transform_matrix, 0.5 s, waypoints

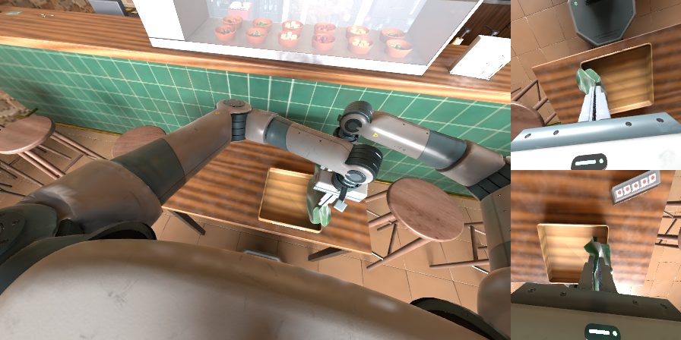R 526 -168 969, -6 1 -100, -11 -99 0, 12. L 400 -169 969, 6 -1 -100, 11 99 0, 3. Base. Camera 124 13 1543, 52 12 -85, 23 -97 0
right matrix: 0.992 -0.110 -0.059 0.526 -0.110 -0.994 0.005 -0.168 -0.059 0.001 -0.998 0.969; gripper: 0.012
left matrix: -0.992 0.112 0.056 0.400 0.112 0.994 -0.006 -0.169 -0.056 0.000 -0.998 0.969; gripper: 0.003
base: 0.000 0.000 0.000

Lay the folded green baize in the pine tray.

right matrix: 0.993 -0.111 -0.051 0.524 -0.110 -0.994 0.008 -0.053 -0.052 -0.002 -0.999 0.850; gripper: 0.007
left matrix: -0.992 0.113 0.055 0.398 0.113 0.994 -0.004 -0.055 -0.055 0.002 -0.998 0.850; gripper: 0.004
